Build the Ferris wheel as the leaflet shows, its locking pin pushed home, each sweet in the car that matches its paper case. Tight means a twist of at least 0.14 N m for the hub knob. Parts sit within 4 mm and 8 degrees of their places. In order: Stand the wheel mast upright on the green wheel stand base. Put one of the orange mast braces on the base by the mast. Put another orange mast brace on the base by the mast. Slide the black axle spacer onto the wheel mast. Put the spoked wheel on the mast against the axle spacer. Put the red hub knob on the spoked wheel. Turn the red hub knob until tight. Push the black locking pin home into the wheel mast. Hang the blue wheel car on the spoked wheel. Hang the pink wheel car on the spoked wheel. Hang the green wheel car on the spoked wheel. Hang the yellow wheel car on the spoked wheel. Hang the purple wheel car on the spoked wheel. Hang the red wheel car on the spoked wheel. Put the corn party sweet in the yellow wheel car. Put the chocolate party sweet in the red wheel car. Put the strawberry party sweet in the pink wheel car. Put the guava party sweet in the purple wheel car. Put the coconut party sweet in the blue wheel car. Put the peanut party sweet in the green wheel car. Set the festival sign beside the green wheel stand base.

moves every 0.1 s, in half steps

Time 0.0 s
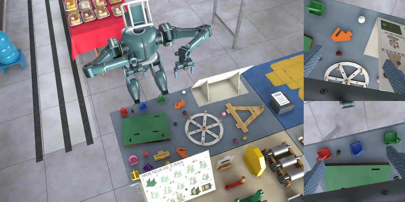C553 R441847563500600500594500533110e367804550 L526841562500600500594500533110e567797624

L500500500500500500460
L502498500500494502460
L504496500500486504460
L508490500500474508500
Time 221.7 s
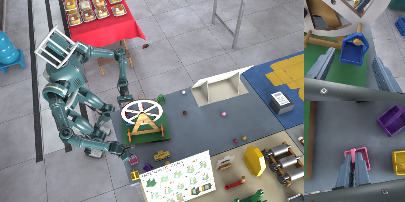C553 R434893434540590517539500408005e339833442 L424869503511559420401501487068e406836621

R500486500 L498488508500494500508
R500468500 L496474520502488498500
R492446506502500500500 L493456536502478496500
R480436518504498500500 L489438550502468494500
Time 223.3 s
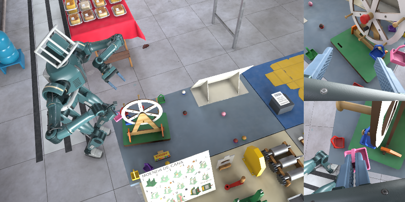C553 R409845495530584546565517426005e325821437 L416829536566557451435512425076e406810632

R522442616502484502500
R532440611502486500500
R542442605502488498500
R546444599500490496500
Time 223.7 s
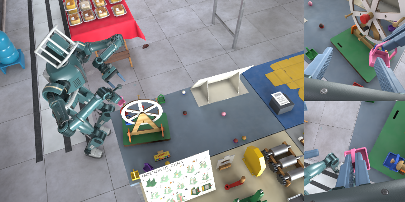C553 R416833518525584549572518433005e345815445 L416829536566557451435512425076e406810632

R548452585500492496500
R543462569500494498500
R533474549500496498500
R521482532
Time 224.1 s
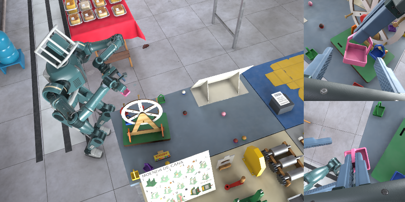C553 R424826531524584549575516436005e359810455 L416829536566557451435512425076e406810632

R510490514 L498500500
hold
hold
R500502498500498500500
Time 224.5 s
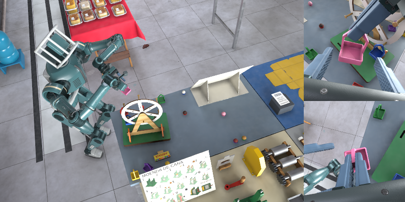C553 R424825532524583550575516436005e360809457 L416829536566557451435512425076e406810632

hold
R500500500500500500500
hold
hold
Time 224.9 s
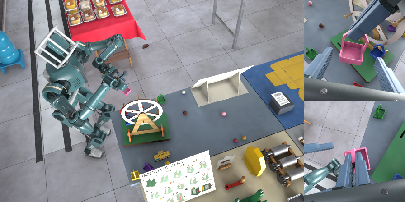C553 R424825532524583550575516436005e360809457 L416829536566557451435512425076e406810632

L510506494502500500500
L520512490
L526518483
L528518483
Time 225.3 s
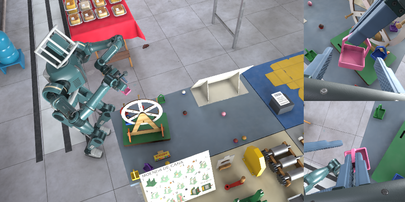C553 R424825532524583550575516436005e360809457 L420832534566557452435513425076e406812631

L526520481
L522518484
L518516486
L516514490
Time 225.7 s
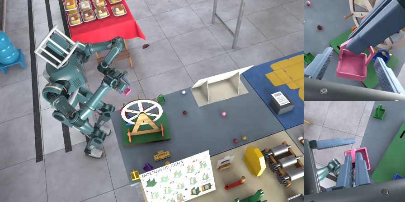C553 R424825532524583550575516436005e360809457 L425835531566557452435513425076e406814629

L510510494
hold
hold
L500498500500500500496
hold
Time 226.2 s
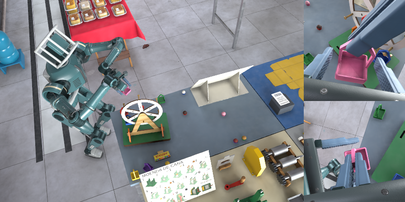C553 R424825532524583550575516436005e360809457 L425836530566557452435513425074e406815629

L500500500500500500496
L500500500500500500496
L500500500500500500496
L500500500500500500496
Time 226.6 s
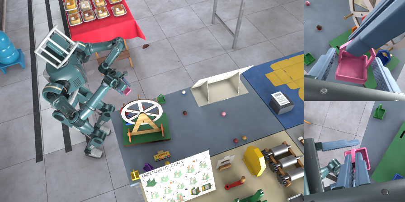C553 R424825532524583550575516436005e360809457 L425836530566557452435513425066e407815629

L500500500500500500496
L500500500500500500496
L500500500500500500496
L500500500500500500496
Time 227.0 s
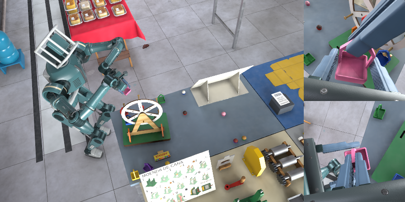C553 R424825532524583550575516436005e360809457 L425836530566557452435513426058e407815629

L500500500500500500496
L500500500500500500496
L500500500500500500496
L500500500500500500496
hold
L500500500500500500496
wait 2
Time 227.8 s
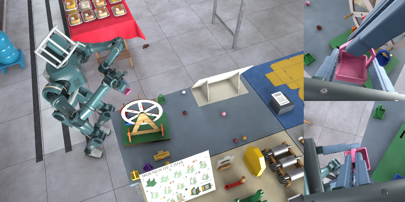C553 R424825532524583550575516436005e360809457 L425836530566557452435513426052e407815629

R500500500500500500517
hold
hold
hold
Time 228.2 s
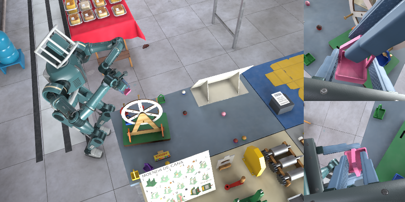C553 R424825532524583550575516436022e360809457 L425836530566557452435513426052e407815629

R498494496
R496484490
R492470482
R487460476
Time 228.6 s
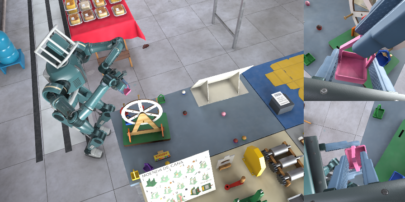C553 R423821530524583550575516436022e359808456 L425836530566557452435513426052e407815629

R487458474
R490466480
R494480488 L504506502500502500500
R498490494 L510518502498508502500
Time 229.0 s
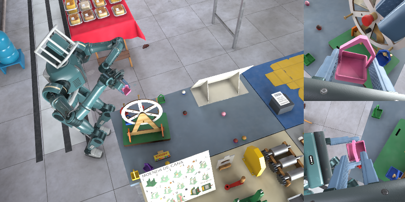C553 R421815526524583550576516437022e357806455 L426837530566557451434513426052e407815629

L520540502494518502500
L532560497490530500500
L544580489486538500500e491566562
L552596477484544502500e489564546
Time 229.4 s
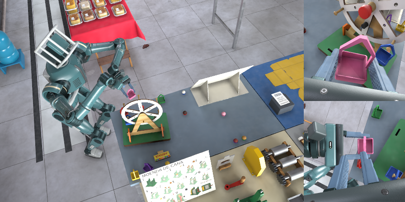C553 R421815526524583550576516437022e357806455 L433851529552554434419507442052e406825639

L551606463484546502500e492554516
L549608449486544502500e500538482
L541590445488536500500e505512460
R500500500 L533566453490526500500e507502450
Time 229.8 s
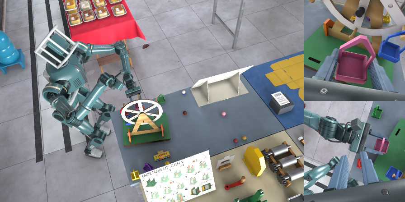C553 R421815526524583550576516436022e357806455 L443871519530548417406502467052e405833637

L527548459492518500500e503514452
L525542463494514500500e495548456
L525544459494514498500e483588450
L527550453494518498500e471606431
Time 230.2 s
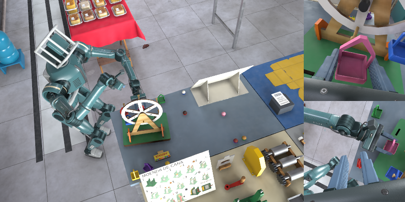C553 R421815526524583550576516436022e357806455 L448880511520544412403500478052e404843627

L525554453494520500500
L517542464494516500500
L510526478496508498500
hold
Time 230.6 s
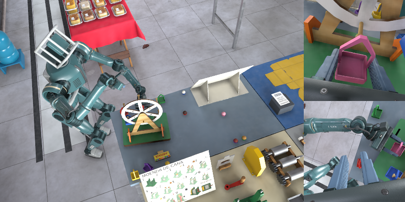C553 R421815526524583550576516436022e357806455 L451888505512541409401499487052e398856613

L502504498
L500500500
hold
L500498496
L502500484502502498500
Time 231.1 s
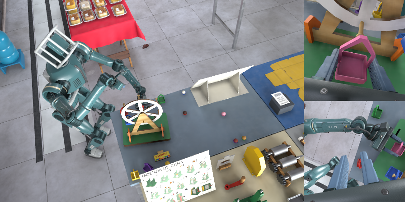C553 R421815526524583550576516436022e357806455 L451888504512541409401500487052e398856612

L501500472
L503500462502502498500
L505500464
L503504472
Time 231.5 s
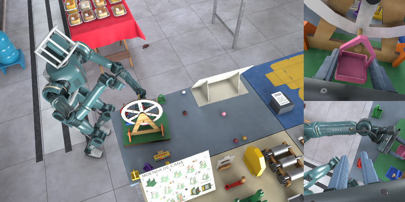C553 R421815526524583550576516436022e357806455 L452888498511542410401501489052e397854603

L504510484
L502514494
L500512498
L500510500
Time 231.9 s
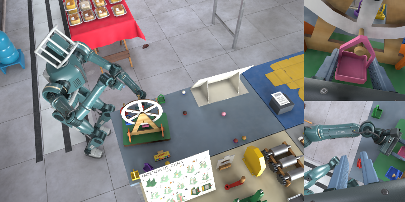C553 R421815526524583550576516436022e357806455 L452890496511542410401501488052e395854598

hold
L500502500
hold
hold
L500500500500500500516
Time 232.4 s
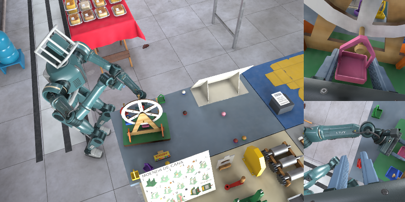C553 R421815526524583550576516436022e357806455 L452891495511542410401501488052e395855598

hold
hold
hold
L500498506
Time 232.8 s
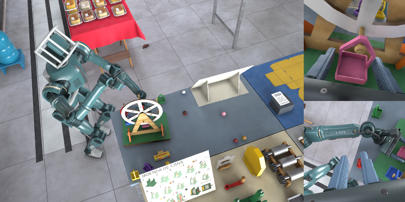C553 R421815526524583550576516436022e357806455 L452891495511542410401501488068e395855598

L498492518
L497486536
L495478552
L493480566500498500500
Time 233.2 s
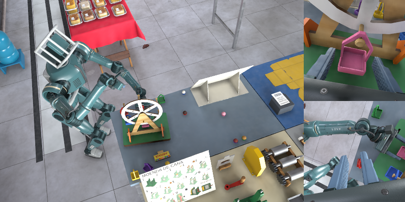C553 R421815526524583550576516437022e357806455 L452889502511542410401501488068e398855609

L494486578502494502500
L494496594506488504500
L494502612508484504500
L493506626510482504500
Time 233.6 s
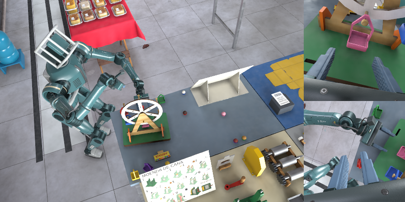C553 R421815526524583550576516437022e357806455 L451887521518545413402500480068e401852632

L493508634510482504500
L493508634510482506500
L495510636512482506500
L495510636512480506500
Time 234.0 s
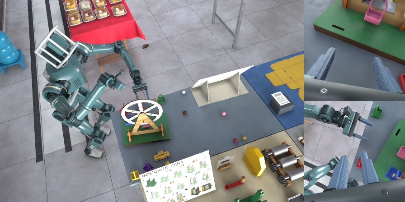C553 R421815526524583550576516437022e357806455 L449889550528552420406499467068e397844657

L495510634512480504500
L495508626510482504500e452472583
L494506612510484504500e453474569
L496504588508488504500e461482551
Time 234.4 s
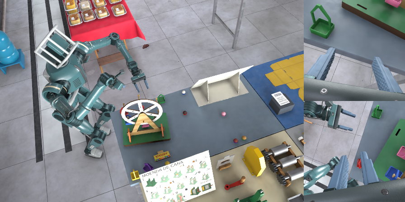C553 R421815526524583550576516437022e357806455 L448890576537559428411500454068e387838675

L497506560506492502500e471490535
L501504536e484492518
L500502514502498502500
hold
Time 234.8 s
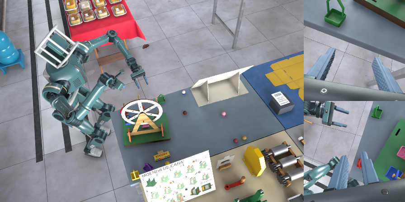C553 R421815526524583550576516436022e357806455 L447891585539561431413500450068e383836680

L500500500500500500500
hold
hold
B501501499
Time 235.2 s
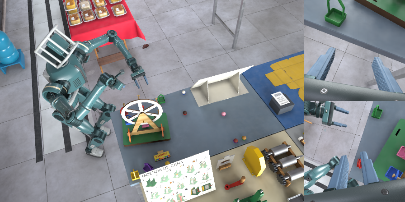C553 R421815526524583550576516436022e357806455 L447891585539561431413500450068e383836680

B504505494
B509512485
B515520477
B521526469
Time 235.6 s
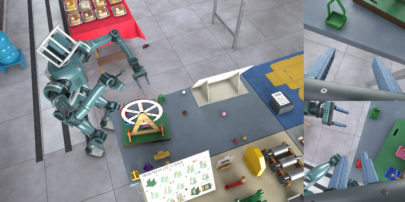C553 R423815525526583549573516434022e357806457 L452891583537561430411500454068e391836681

B525530464
B527533460
B527534460
B527534460
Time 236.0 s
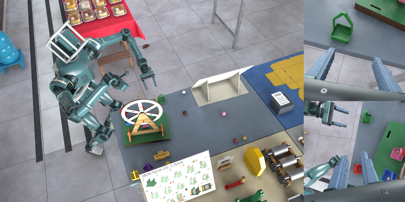C553 R431815523531583546565516426022e357806463 L465891578529561426407500464068e416836681

B525531463
B522527468
B516520476
B511514483
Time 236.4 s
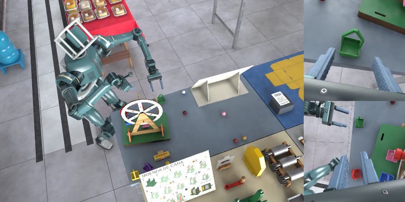C553 R438815521535583542558516420022e358806468 L477891572521561424404500473068e437836680

hold
hold
hold
hold
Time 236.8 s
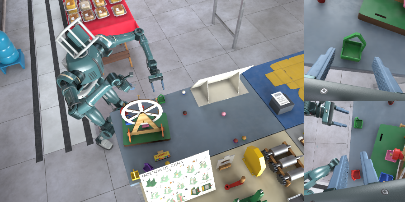C553 R438815521536583542557516420022e358806468 L478891571520561424403500474068e440836679

hold
hold
hold
L502508492
L506516484
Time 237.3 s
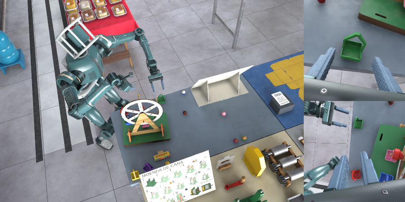C553 R438815521536583542557516420022e358806468 L478891571521561424403500474068e440836679

L507528472
L511536464
L511538464502502500500
L511532468
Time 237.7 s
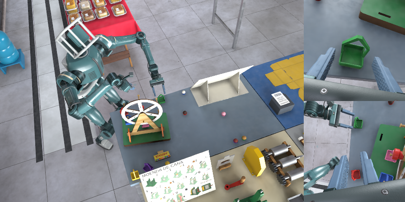C553 R438815521536583542557516420022e359806469 L480898564520562424403500475068e443840671

L507526474500500498500
L506520478
L506516480
L506512482
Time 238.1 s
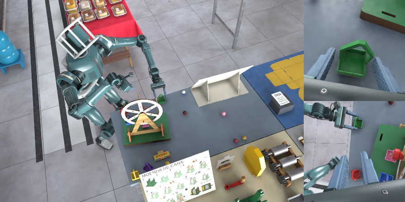C553 R438815521536583542557516420022e359806469 L482903559520561424403501475068e444843666

hold
L500502498
hold
L500502500500500500496
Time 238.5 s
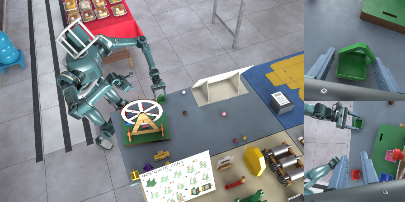C553 R438815521536583542557516420022e359806469 L482904558520561424403501475068e445844664

hold
L500500500500500500496
hold
L500500500500500500496
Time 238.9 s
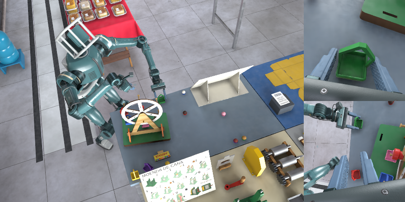C553 R438815521536583542557516420022e359806469 L482904558520561424403501475057e445844664

L500500500
L500500500500500500496
hold
L500500500500500500496
hold
L500500500500500500496
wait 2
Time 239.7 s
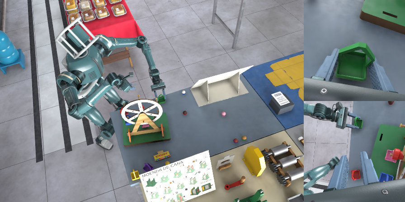C553 R438815521536583542557516420022e359806469 L482904558520561424403501475052e445844664

L500486500
L500468498
L500448486
L497438470500502500500
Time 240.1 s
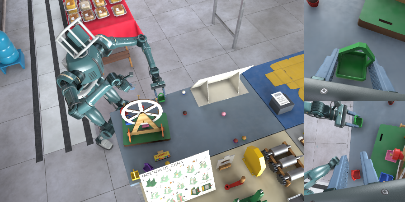C553 R438815521536583542557516420022e359806469 L482896556521561424403501475052e445841665

L495438438500506500500e519474458
L492444410500508500500
L490448390498508500500
L490448384496508500500
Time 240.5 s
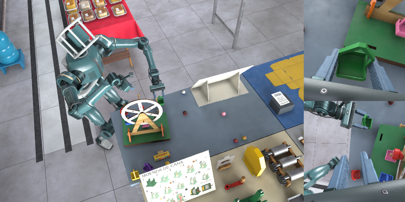C553 R438815521536583542557516420022e359806469 L480885537516561422402500480052e449837652

L490448384496508500500
L490448386498508500500
L490456400498508500500
L492462418498506500500
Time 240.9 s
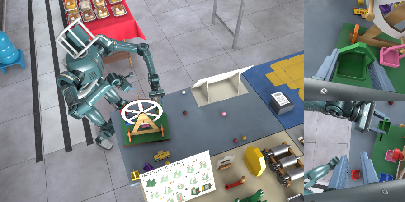C553 R438815521536583542557516420022e359806469 L478875515511560421401500486052e450836631

L497474444498504498500
L497482464
L500492482
hold
